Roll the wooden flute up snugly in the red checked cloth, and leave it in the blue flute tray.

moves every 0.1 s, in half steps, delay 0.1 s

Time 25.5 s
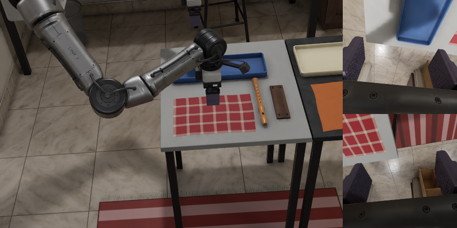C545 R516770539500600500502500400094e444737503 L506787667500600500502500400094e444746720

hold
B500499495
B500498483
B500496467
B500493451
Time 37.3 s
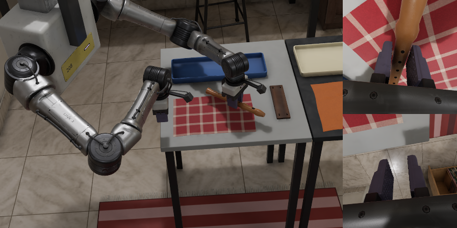C545 R473820564500600500501500400024e435782492 L536831588500600501445500417024e496798657

R498512501 L429502470500426500500e498502507
R501510502 L438508476500436500500e505492509
R501508502 L445514478500450500500e498504501
R500506500 L459520484500470500500e492512496
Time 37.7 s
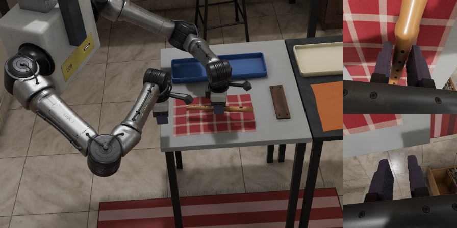C545 R473822564500600500501500400024e434783492 L522832582500600501490501400024e494800657

L473518488498486501500
L490510495
hold
L503500501
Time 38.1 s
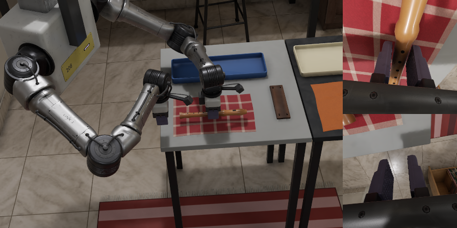C545 R472823564500600500501500400024e434784492 L517835580500600500500500400024e493803657

hold
R500502500 L500502500
R502506499 L500508500503498501500
R502512499 L501514502
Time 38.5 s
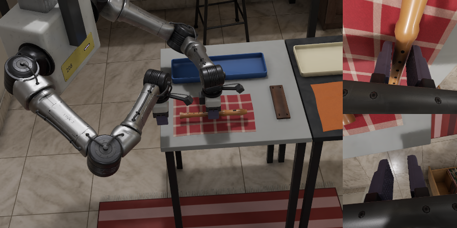C545 R473823564501600500501500400024e434784492 L518835580500600500500500400024e493803657

R501520497 L501518502500498500500
R501526497501498502500 L501520502
R502524499 L501518502
R502516499500498500500 L501512502
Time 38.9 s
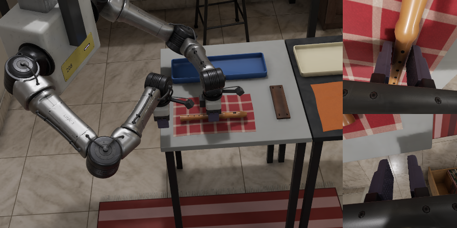C545 R473826564500600500501500400024e433786493 L518839580500600500501500400024e492804657

R500508500
L500502500
hold
hold
L500500500
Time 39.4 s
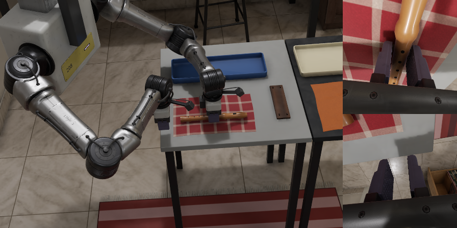C545 R473829564500600500502500400024e433787493 L518840580500600500501500400024e491804657

hold
hold
hold
L500502500500500500511
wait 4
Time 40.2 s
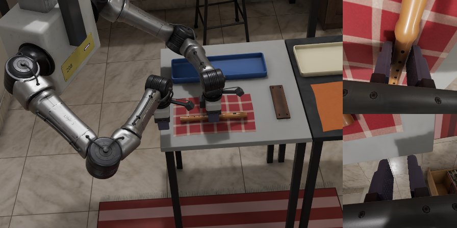C545 R473829564500600500502500400024e433787493 L518840580500600500501500400024e492804657

hold
hold
hold
hold
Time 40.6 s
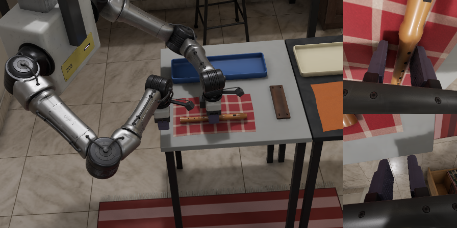C545 R473829564500600500502500400024e433787493 L518840580500600500501500400035e491804657

hold
R502500499 L500492500
R504502501 L502482499
R509502501 L508470498500498500500
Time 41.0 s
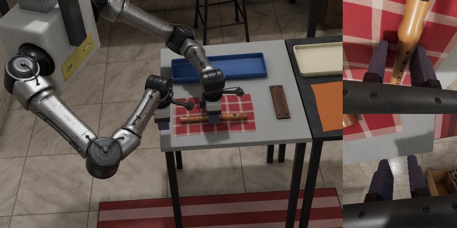C545 R473829564500600500502500400024e433787493 L518839580500600500501500400035e492804657

R513504500 L518462492
R515504499 L544468479
R516506499 L567480468
R523508499 L585490458
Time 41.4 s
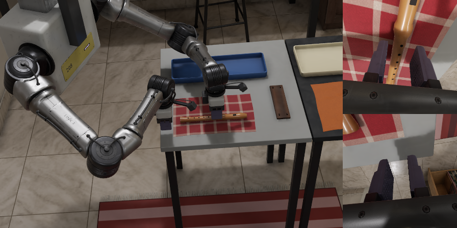C545 R475829564500600500502500400024e434787494 L520833579500600500502500400035e494800654

R532510500 L591496456
R540512502 L591504456
R542514501 L582508461
R534512500 L562510470
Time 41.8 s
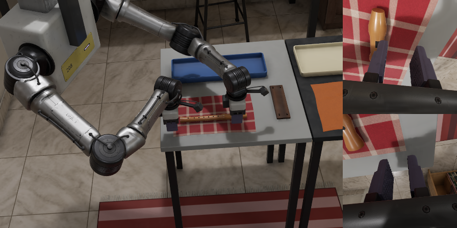C545 R481831564500600500502500400024e436787496 L540832570499600500502500400035e496791638

R523508501 L538510481
R511504501 L517508493
L506504498
hold
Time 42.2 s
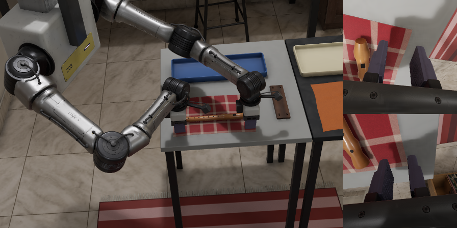C545 R487833564500600500502500400024e438787499 L549834565500600500502500400035e495785627

hold
R500508500 L499508498500500500489
R500518500500502500500 L499516496500502500500
R498528501 L498526494
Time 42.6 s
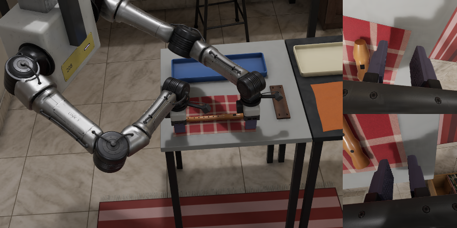C545 R487834564500600500502500400024e437788499 L549834565500600500502500400035e495785626

R496532501500502500500 L498530494500502500500
R497530499 L499528496
R500522500 L499522498
R500514500 L500514500
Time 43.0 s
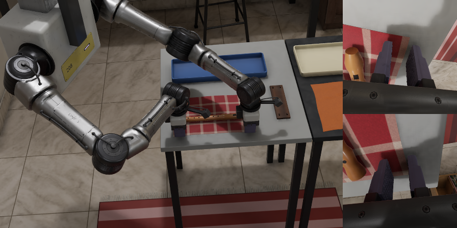C545 R486839564500600500501500400024e436791500 L549839564500600500501500400024e494786623

R500508500 L500508500
hold
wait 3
R498504501500500500496 L498506501498500501496
hold
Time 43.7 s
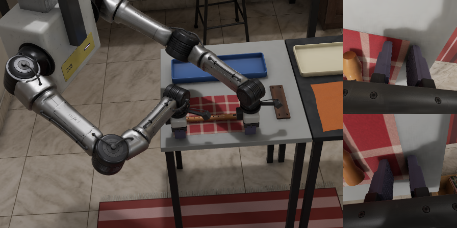C545 R487841564500600500501500400024e436791500 L549841564500600500501500400024e493786623

hold
R498506501
R498506501500500500506
R497506499498500501506 L498506501501500502496
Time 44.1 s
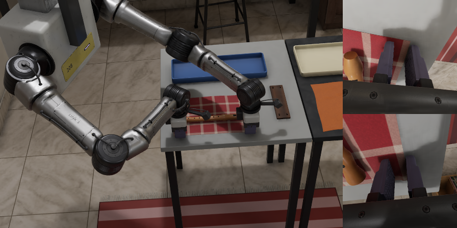C545 R487841564500600501501501400020e436791500 L549841564500600500501500400020e493786623

R497506499498502501506
R497506497498500501506 L496504499500500500496
hold
R497506499500500500497 L496506499500500500497
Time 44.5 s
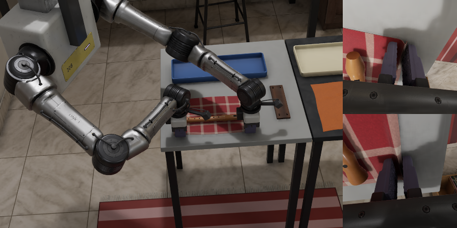C545 R487841564500600500501500400012e436792500 L549841564500600500501500400012e493786623

R497506499
R497506497498500501497 L497506499499500503497
hold
R497506499500500500497 L498508501500500500497
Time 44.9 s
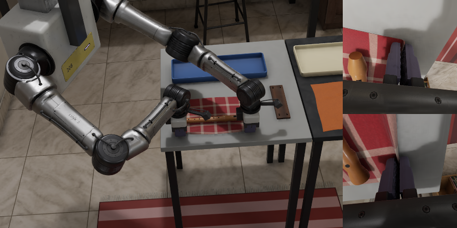C545 R487841564500600500501500400003e436791500 L549841564500600500501500400003e493786623

hold
L496506501
L496506501499500503506
hold
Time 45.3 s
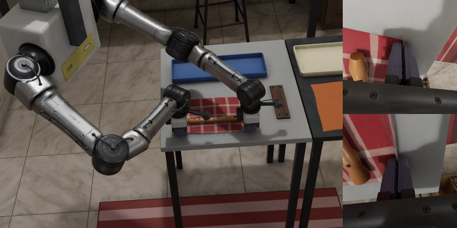C545 R487841564500600501501501400002e436792500 L549841564500600500501500400002e493786623

R496506501498500501506 L496506501500500500500
hold
hold
hold
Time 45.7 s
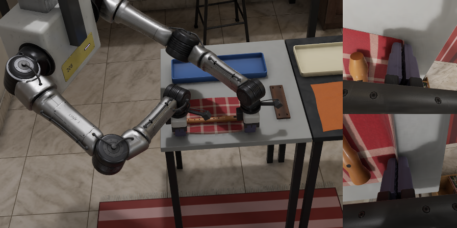C545 R487841564500600500501500400002e436791500 L549841564500600500501500400002e493786623

hold
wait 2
R496500501 L499500503
R497494503 L499492504
R498480507 L502478508
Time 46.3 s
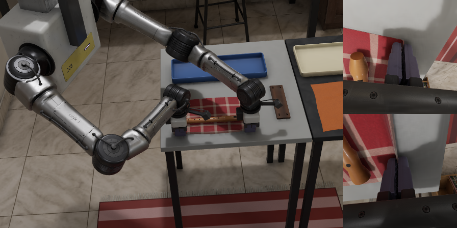C545 R487841564500600500501500400002e436791500 L549841564500600500501500400002e493786623

R501468510 L506466511
R502464518 L506460519
R500466527 L502462531
R498472539500500500500 L498472540
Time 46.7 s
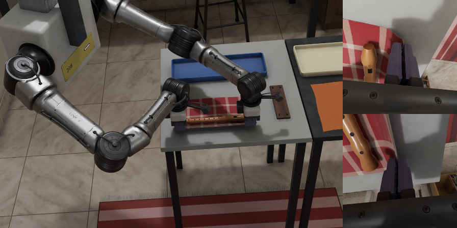C545 R487835567500600500501500400002e438789501 L550834567500600500501500400002e495786627

R499480542 L498482547
R499492542 L500494546
R500502540 L502504544
R498512534 L501514535
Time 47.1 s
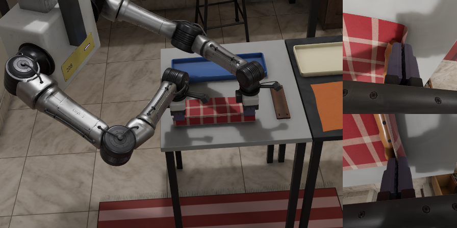C545 R487832575500600500501500400002e442789506 L550831576500600500501500400002e498788638

R499514528 L499518530
R498514520 L499514521
R500510513 L501510515
hold
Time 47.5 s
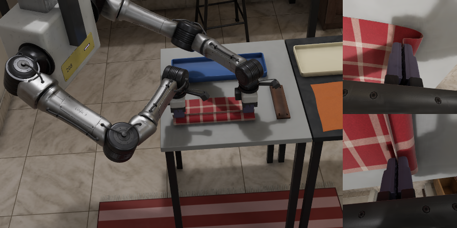C545 R486834581500600500501500400002e444790511 L549834582500600500501500400002e498791644

R500502500
hold
hold
hold
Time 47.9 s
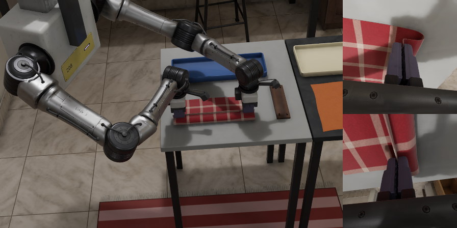C545 R487835581500600500501500400002e444791511 L550834582500600500501500400002e498792645

R500500500500500500512 L500502500500500500512
hold
hold
hold
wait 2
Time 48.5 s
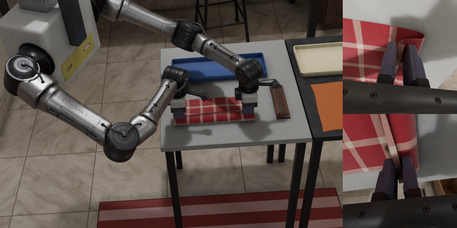C545 R487835581500600500501500400014e444791511 L550835582500600500501500400014e498792645

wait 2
R502492499500494500540 L498490501500508500540
R504484499500486500540 L496482499500516500540
R508478498500470500540 L492478496498532501540
R511478494498456501540 L487480492498548501540
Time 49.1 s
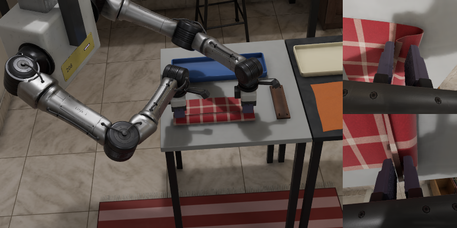C545 R487832581500600500508500400015e444790511 L549832582500600500493500400024e498791646

R514486491498440501540e513466496 L482488489497564499540
R518496490498430501540 L479498488497574499533
R518502490498424501532 L477504488497580499500e506492511
R518504490496424501500 L477502488497580499500
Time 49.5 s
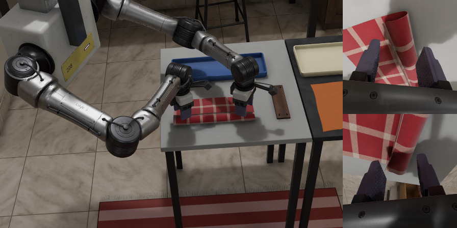C545 R490830579500600499550499413052e447784510 L545830580500600498448498415058e499790647

R518502492498424501500 L478502490497580499500
R518502492499424503500 L477502488497580499500
R518502490497422503500 L477502488497580499500
R518504490497424503500 L479502488497578497500
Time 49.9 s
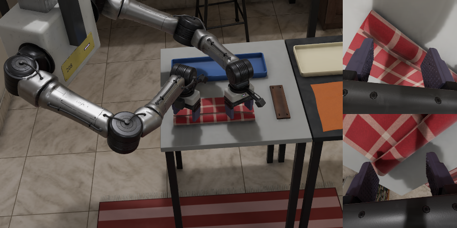C545 R494831577500600497588499452070e448780511 L540831577500600496410498457070e499789650

R518504492499430503500 L482504491497564497500
R517506493498442501500 L486504494499548498500
R511514494498462501500 L489504497499526498500
R507522496498482501500 L493504498500510500500
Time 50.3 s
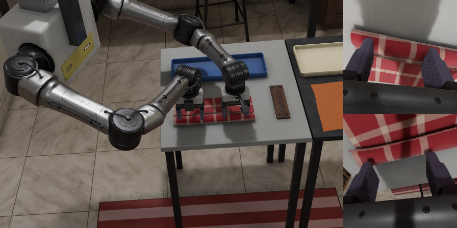C545 R497832576500600495600499497070e450777512 L537831576500600495400500498070e500789651

R506520498 L496506499
R504514501 L497504499
R502506499
hold
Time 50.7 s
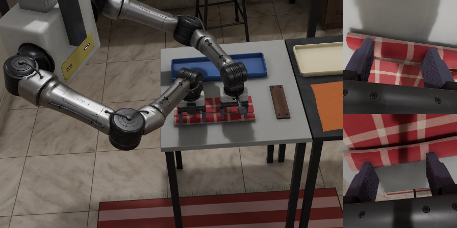C545 R498835575500600495600500501070e450778513 L536832576500600495400500500070e499789651

hold
hold
R498506507 L499500503
R499506515 L499500504
R500506525e511498520 L499500509
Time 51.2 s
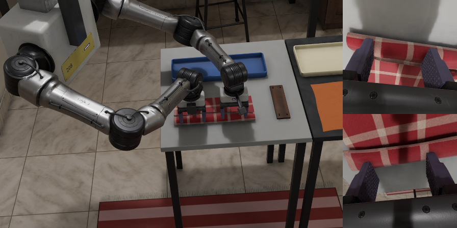C545 R499835576500600495600500501070e450778513 L536832576500600495400500499070e499789651

R498508534 L499500511
R498508534 L500502513
R498508532 L500504513
R498508532 L498514520
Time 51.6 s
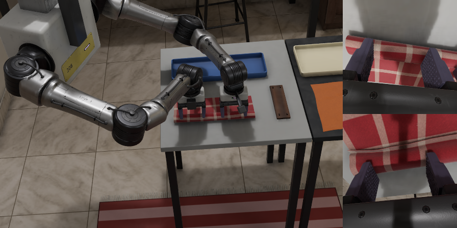C545 R499835582500600495600500501070e452778517 L536832577500600495400500499070e499790653

R497506535 L498520526
R496498539 L498516532
R497488537 L498508534
R499484511 L498508534e501496535
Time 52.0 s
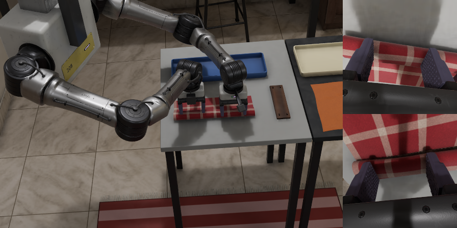C545 R498835588500600495600500501070e454778523 L536835582500600495400500499070e499791657

R501486483 L498508534e499498536
R499496465 L498508534
R496504470 L498508532
R498514492 L498508532
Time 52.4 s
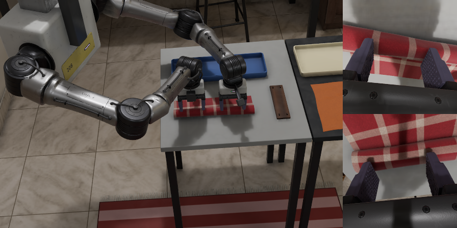C545 R499832587500600495600500501070e454777522 L536835589499600495400499499070e499791664

R499520517 L498506534
R500516532 L499496536
R498508534 L498488532
R498506532500500500500 L500484506
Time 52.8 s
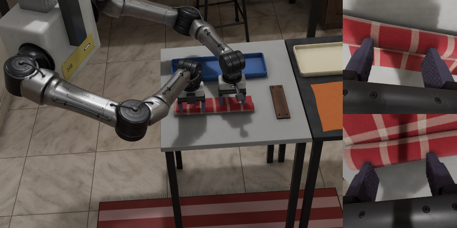C545 R499835589500600495600500501070e454779523 L536835596499600495400499499070e498791671

R498508532 L500486479
R497506530 L499494465
R498508532 L498504469
R498506534 L499514492
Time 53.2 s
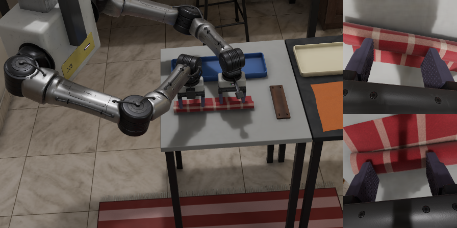C545 R498835595500600495600500501070e455779529 L536832594500600495400500499070e499790669

R497506535 L499520517
R498498534 L498516534
R495488531 L499508536
R480486509e503490495 L498508534
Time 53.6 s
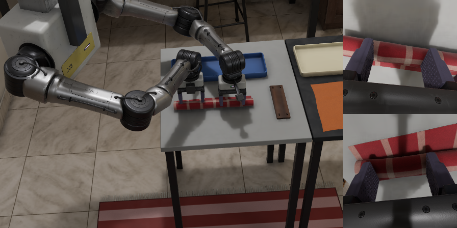C545 R499835602500600495600500501070e457779535 L536835595499600495400499499070e498791670

R465488482 L498508532
R459496465 L497508530
R460502467 L498506532499500498500
R474514492 L497508537
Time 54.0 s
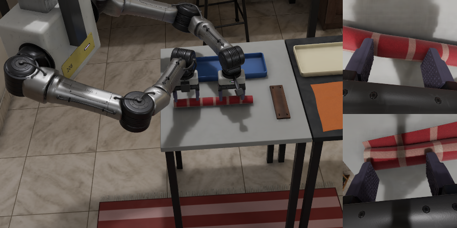C545 R494832601501600495600500501070e456778530 L536835601499600495400499499070e497791676

R489520518 L497506537
R498516534 L497498537
R498506534 L498488534502502499500
R498506532 L496486520502514499500
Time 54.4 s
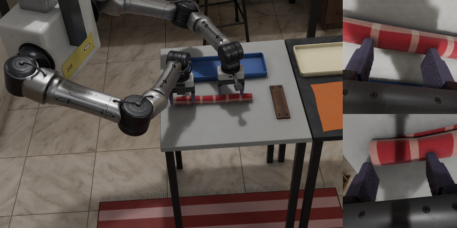C545 R490835602501600495600499501070e455780530 L536835609500600495400500499070e496791683

R500506532 L496492506499528498500
R498506532 L493494498501548497500
R498506532 L491494499501564497500
R499506528 L489492497503572497500
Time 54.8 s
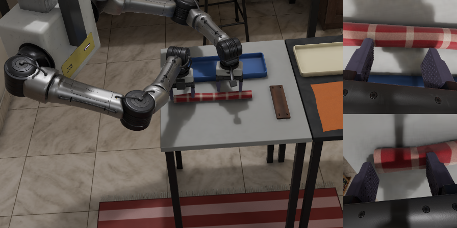C545 R490835609501600495600499501070e457781536 L535833612500600496402501519070e496789686

R499508521 L489494499503572497500e507482502
R497508511 L485496499501574497500e506482504
L482498497502574499500e504486505
L476500497502574499500
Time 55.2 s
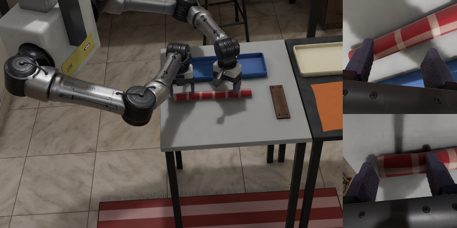C545 R490835613501600495600499501070e457781541 L533831611500600497424502565070e497786686

R497506499 L474502498502574499500
L474502498502574499500
L474504498502570499500
L479502499502556499500
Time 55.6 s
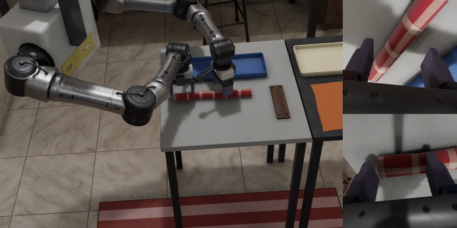C545 R490835613502600495600498501070e457781541 L528832611500600499468501595070e497784687

L483502499502540499500
L492500501502522499500
L497500499500508500500
L500500500
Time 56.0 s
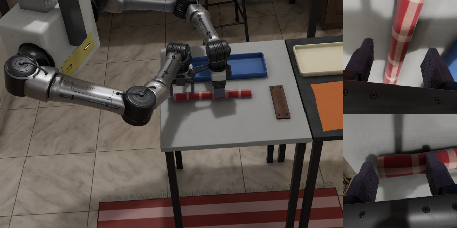C545 R490835613502600495600499501070e457781541 L525832611500600500499500600070e498783688

hold
L498502501500500500496
L498508501
L497518499
L497528499
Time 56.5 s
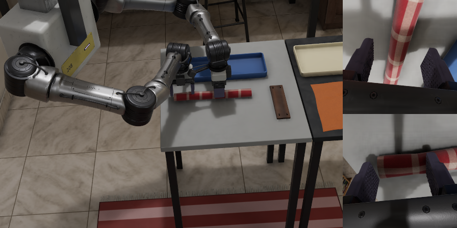C545 R490835613502600495600499501070e457781541 L525832611500600500499500600070e497784688

L498534501500500500496
L499530503500498500496
L500520500500498500496
L500510500500500500496
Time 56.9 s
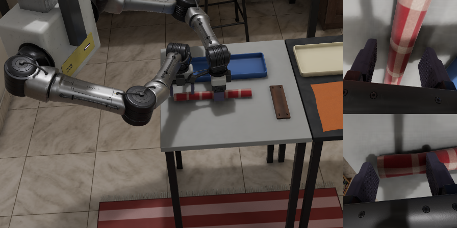C545 R490835613501600495600499501070e457781541 L524838611500600500499500600062e497786687

L498504501500502500496
L498500501500500500496
L498500501500500500496
L500500500500500500495
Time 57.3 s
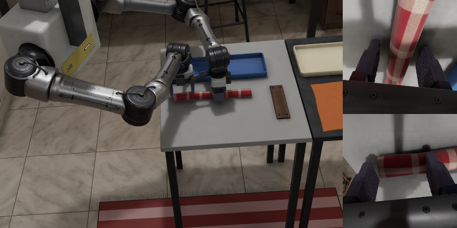C545 R490835613501600495600499501070e457781541 L524840611500600500499500600054e496787687

R497498499 L500500500500500500495
R497488497 L498500501500500500495
R493472483 L498500501500500500495
R487454466503500501500 L500500500500500500495
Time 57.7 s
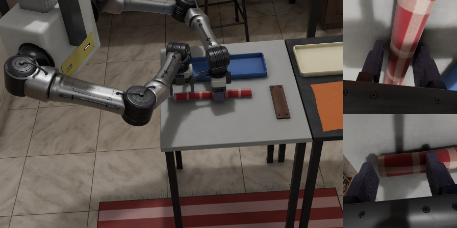C545 R489834613501600495600499501070e457781540 L524840611500600500499500600044e496787687

R479446442504500501500 L501500497500500500495
R471444423504500501500e488470411 L499500498500500500495
R468446416504500501500 L499500498500500500495
R468448420504500501500 L500500500500500500495
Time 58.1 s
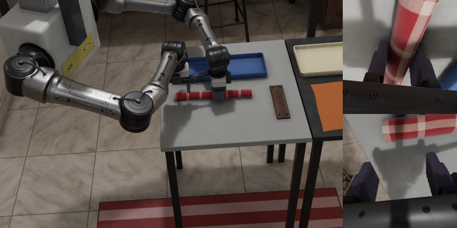C545 R486825605501600497600499501070e456776527 L524839611500600500499500600034e496787687

R476460438 L501500502500500500495
R483474459503500501500 L501500502501500502495
R491486480
L500500500
